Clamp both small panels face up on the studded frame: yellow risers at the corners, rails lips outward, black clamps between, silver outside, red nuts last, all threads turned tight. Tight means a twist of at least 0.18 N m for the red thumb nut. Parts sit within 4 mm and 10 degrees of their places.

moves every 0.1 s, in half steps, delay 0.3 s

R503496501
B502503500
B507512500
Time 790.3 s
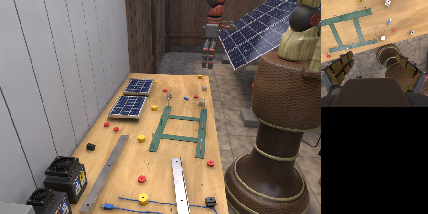C528 R557583507500600500535500594132e629441527

B514523500
B520534500
B525543500
B529550500
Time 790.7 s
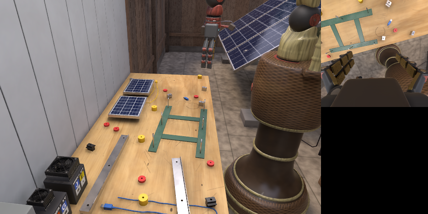C528 R553583504500600500535500594132e624441523

B532553500
B532554500
B531553500
B529549499
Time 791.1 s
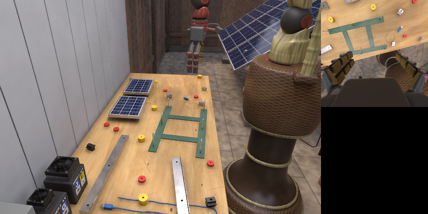C528 R534584488500600500535500594132e606441509

B525542499
B520533500
B513522500
B506510500
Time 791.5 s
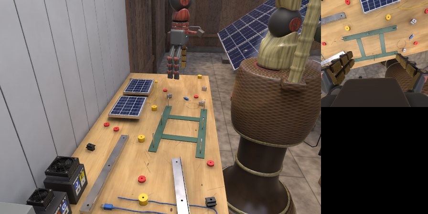C528 R517583474500600500535500594132e592441497

hold
hold
R500498500
hold
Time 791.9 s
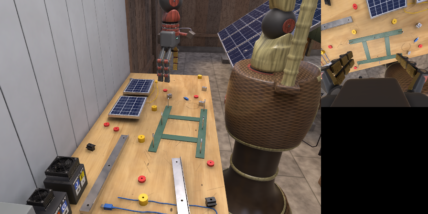C528 R510583469500600500535500594132e583440490

hold
hold
hold
hold
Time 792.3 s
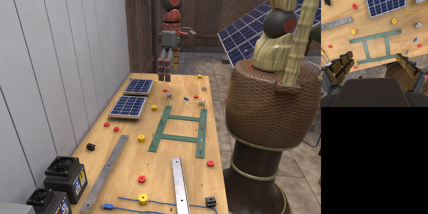C528 R510584469501600500535500594132e582441489

hold
hold
R503504501e492510498
R503518501e494524497
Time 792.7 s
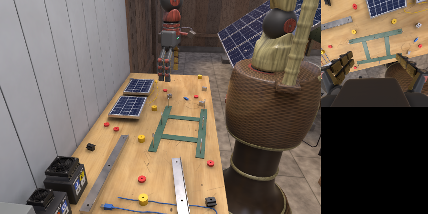C528 R510583469500600500535500594132e582441490

R503536501e492540498
R503546501e489548497
R503546501e489548497
R503542501e492546498
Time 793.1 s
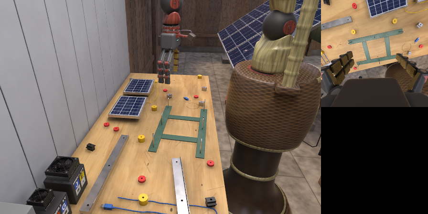C528 R510587469500600500535500594132e582443489

R504540502e495546499
R504534502e497544499
R503522501e503538501
hold
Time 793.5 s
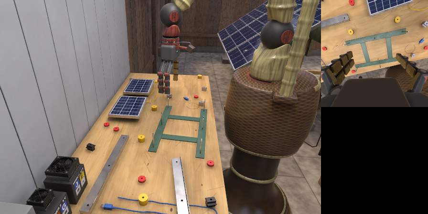C528 R510598469500600500535500594132e581455489

R503498501
R501496502
hold
hold
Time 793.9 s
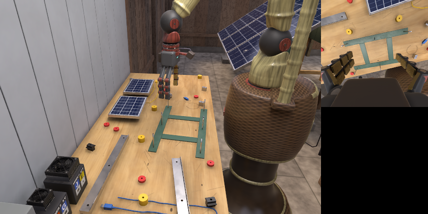C528 R510601469500600500535500594132e582459490

R496504516500500500460
R488512535500500500460
R477522560500500500460
R467530582
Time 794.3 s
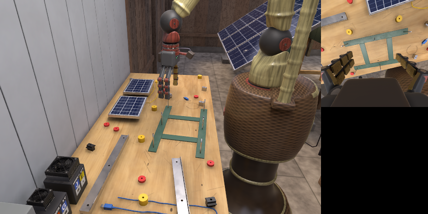C528 R509602470500600500535500594132e582459490

R460538598
R457540604501500502460
R457540604502500503460
R458542603502500503460
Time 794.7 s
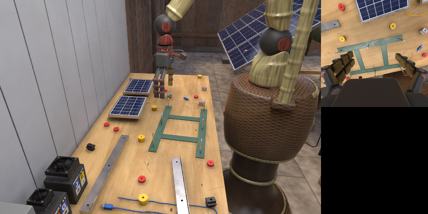C528 R502609486501600499535500594123e573463495

R465552587501500502460
R474562566503500501460
R488560535503500501460
R497544511502500503467
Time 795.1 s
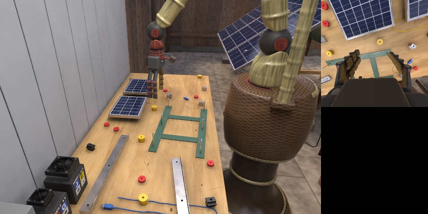C528 R494617505500600499535501594092e565468502

R503520501
hold
hold
hold
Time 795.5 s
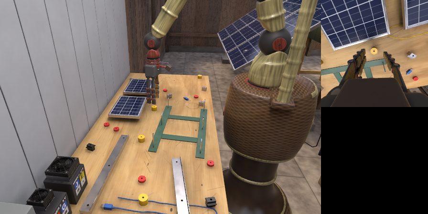C528 R491629511500600500535500594051e555477507

hold
hold
hold
R504494500
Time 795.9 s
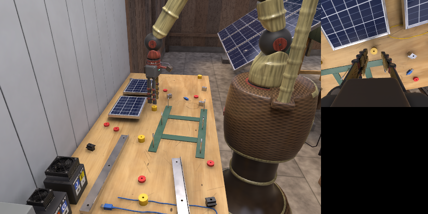C528 R491629511500600500535500594045e556477507

hold
R503496501
hold
hold
R501506502
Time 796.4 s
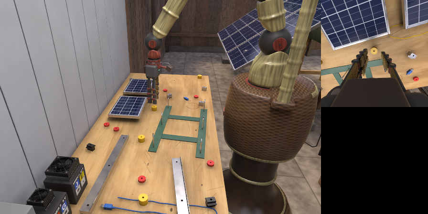C528 R492629511500600500535500594045e556476507

R500518500
R502534499
R501544497
R502538499
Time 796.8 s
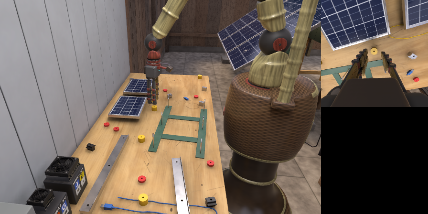C528 R491630511500600500535500594045e555477507

R500524500500500500471
R503512501
R503506501
hold
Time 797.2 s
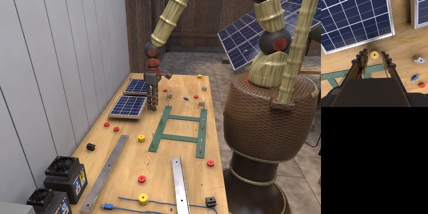C528 R491639511500600500535500594045e550482507

hold
hold
hold
hold
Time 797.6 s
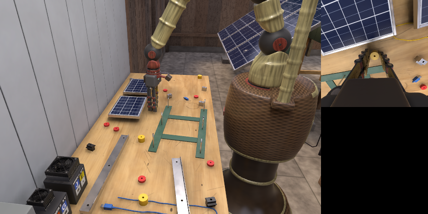C528 R491640511500600500535500594030e549484507

hold
R503482501
R503464501
R503440501
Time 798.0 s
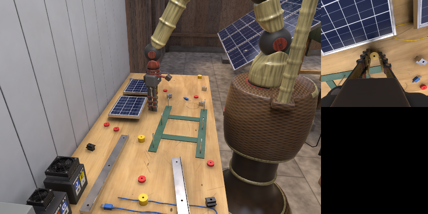C528 R491641511500600500535500594026e549484507

R503424501
R505416501
R514422504
R528448509
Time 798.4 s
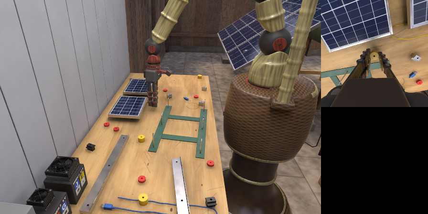C528 R491630511500600500535500594026e555477506

R544474511
R562496515
R569502515
R561504513
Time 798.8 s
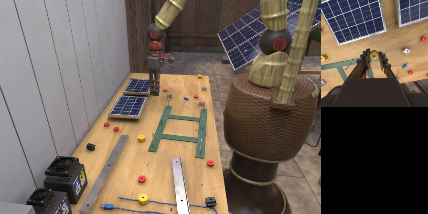C528 R495619512500600500535500594026e563471506

R544502509
R522500506
hold
hold
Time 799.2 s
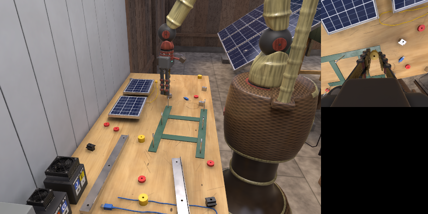C528 R508620514500600500535500594026e570467507

hold
hold
hold
hold
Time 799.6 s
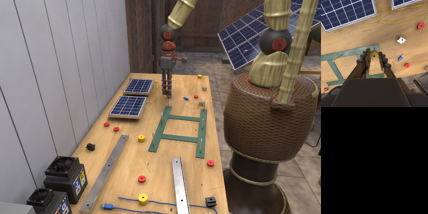C528 R509620515500600500535500594026e571466508

R504496502
hold
hold
hold
R502504499
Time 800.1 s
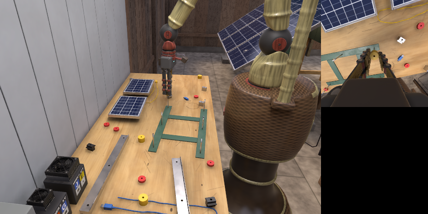C528 R509620515500600500535500594026e571466508

R502510499
R503512501
R503510501
R503508501
R503508501
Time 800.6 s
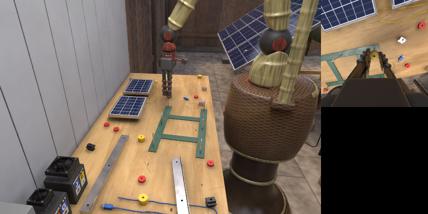C528 R509622515500600500535500594026e570467508

hold
hold
hold
hold
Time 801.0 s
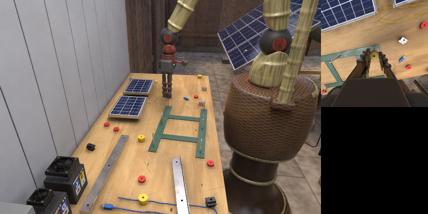C528 R509624515500600500535500594026e568468508

R503504501
R503512501
R503516501
R501514502
R501510502
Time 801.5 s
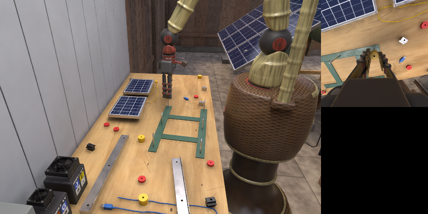C528 R509626515500600500535500594026e567469508

hold
hold
R501500502
R500492500
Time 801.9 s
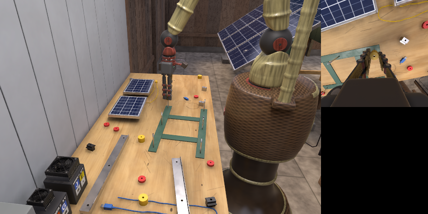C528 R509626515500600500535500594026e566470508

hold
R503494501
R503500501
R503506501
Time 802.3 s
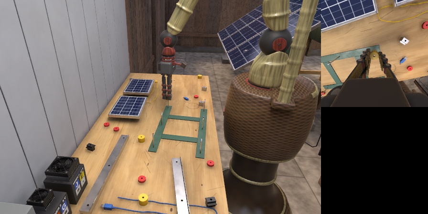C528 R509626515501600500535500594026e567470508

R501506502
hold
hold
R503496501
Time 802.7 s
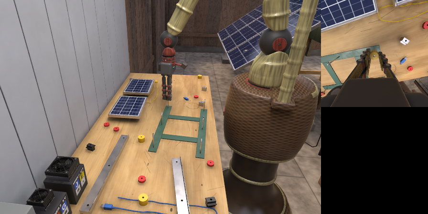C528 R509627515500600500535500594026e566470508

R503498501
R503510501
R503524501
R503536501
R503542501
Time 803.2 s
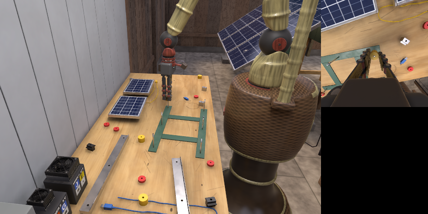C528 R509627515500600500535500594026e566470508

R503536501
R501524502501500502516
R503512501
R503506501
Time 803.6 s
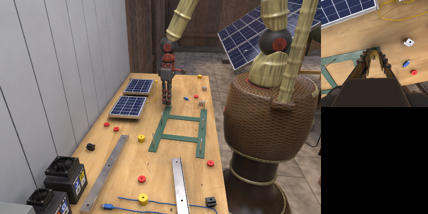C528 R509635515501600500535500594026e561475509

hold
hold
hold
hold
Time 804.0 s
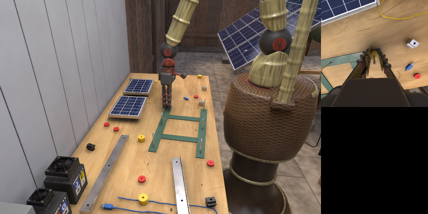C528 R509639515500600500535500594030e558478509

hold
hold
R503480501
R503460501
R501432502
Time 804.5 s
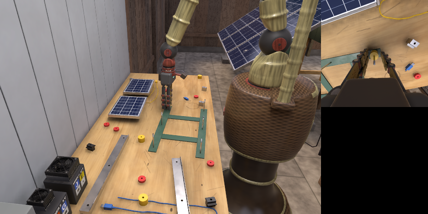C528 R509639515500600500535500594042e558478509

R506414506500500500503
R515418526
R528440551
R541470578
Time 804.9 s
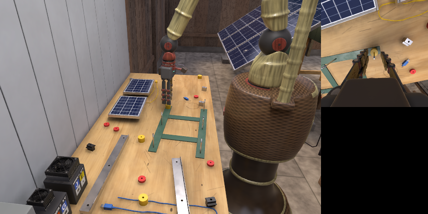C528 R509630515500600500535500594042e563473508

R549492596
R556506604
R557508606
R558508607
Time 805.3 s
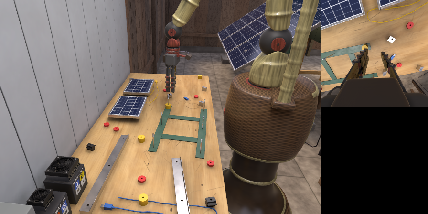C528 R517619530500600500535500594045e576465514

R558510607
R558510607
R558510607
R557510606
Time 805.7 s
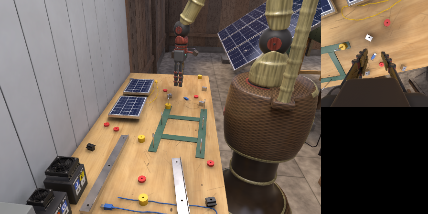C528 R529622552499600499535501594045e580465525

R557512606
R557510606
R557510606
R555510607
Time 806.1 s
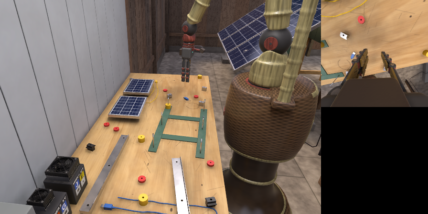C528 R540624575499600499535501594045e584468537

R555512607
R557510606
R556510604
R553508599
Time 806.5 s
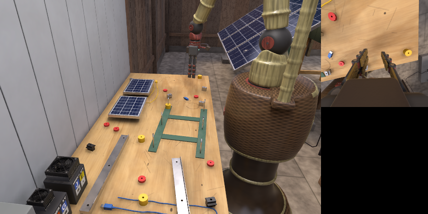C528 R552627597499600499535501594045e588472550

R547508588
R537506567
R523502542
R511498519
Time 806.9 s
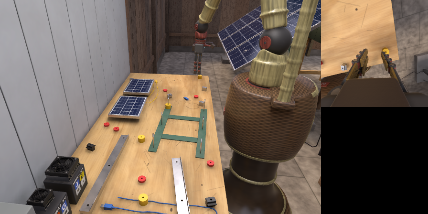C528 R562629616499600499535501594045e592476559

hold
R502498499
hold
hold
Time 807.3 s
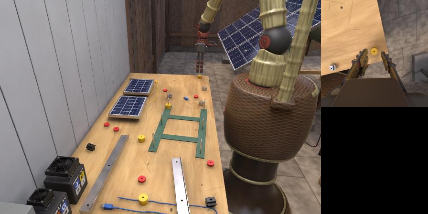C528 R566630625500600500535500594045e595479565

hold
R498496497
R497496495
hold
hold
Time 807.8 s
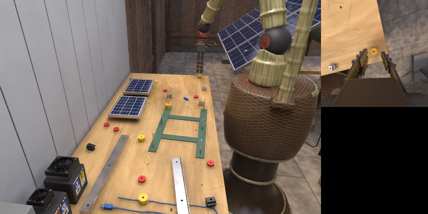C528 R566630625500600500535500594045e595479565

hold
R502516496
R502536496
R502546496
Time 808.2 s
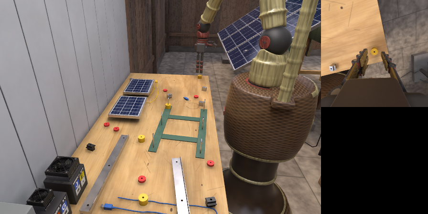C528 R566630624500600500535500594045e594479565

R502540499500500500471
R502526496
R501508497
R501498497
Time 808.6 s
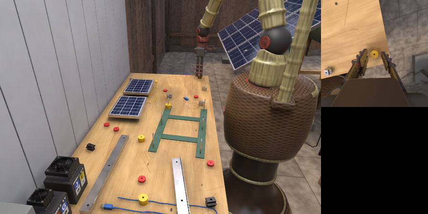C528 R566639624500600499535500594045e592484569

hold
hold
hold
hold
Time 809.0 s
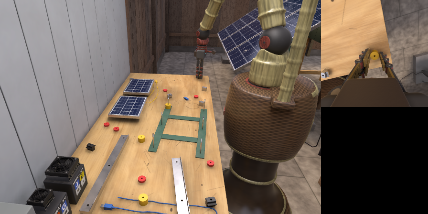C528 R566640624500600500535500594027e592485570

hold
R501480495
R500460488
R497448460
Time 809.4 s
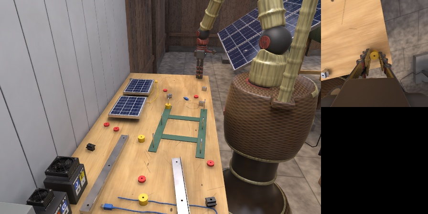C528 R566640624500600500535500594026e592485570

R495450424
R492462396
R489472382
R489482374
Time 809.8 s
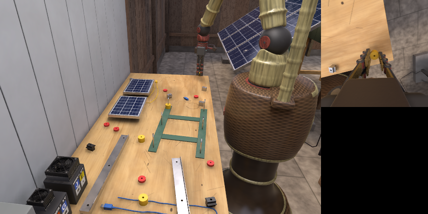C528 R566633619500600500535500594026e593480565

R489484374
R489482374
R489482374
R489482374
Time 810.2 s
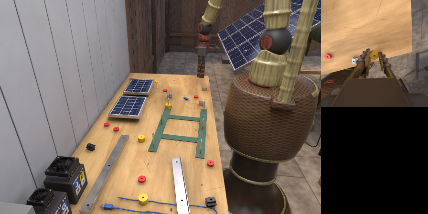C528 R563628590500600501535499594026e594469545

R489482374
R489482374
R491484373
R491484373
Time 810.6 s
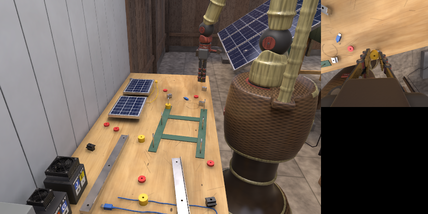C528 R560624564500600501535499594026e595462529

R489482374
R488482377
R488484377
R490490381
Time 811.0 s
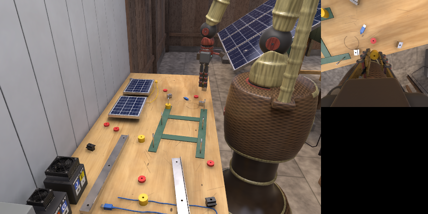C528 R558621537500600502535498594026e599458514

R492498391
R494502418
R495502447
R499500475
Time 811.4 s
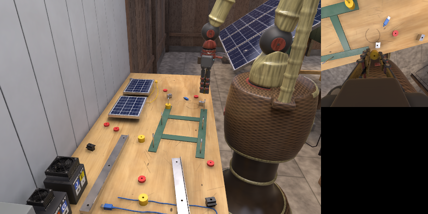C528 R556619512500600502535498594026e602457504

R500500493
R500498500
hold
hold
